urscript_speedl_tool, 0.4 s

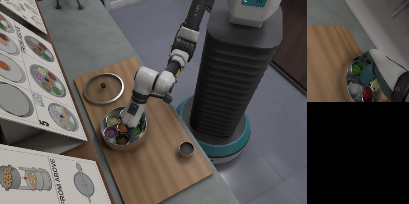R -83 807 458, 0 100 0, -54 0 -84, 34, tips 15 14 124, 15 80 125, 6 45 63, -10 43 56, -22 42 51. Base. Camera 886, -2 80 59, 100 2 0

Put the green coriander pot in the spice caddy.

speedl(in_tool([0.000, 0.000, 0.057, 0.00, 0.00, 0.00]), a=5)
rq_move(205)
set_thumb([0.000, 0.000, 0.000])
set_index([0.000, 0.000, 0.000])
set_middle([0.000, 0.000, 0.000])
set_ring([0.000, 0.000, 0.000])
set_little([0.000, 0.000, 0.000])
set_base([0.000, 0.000, 0.000])
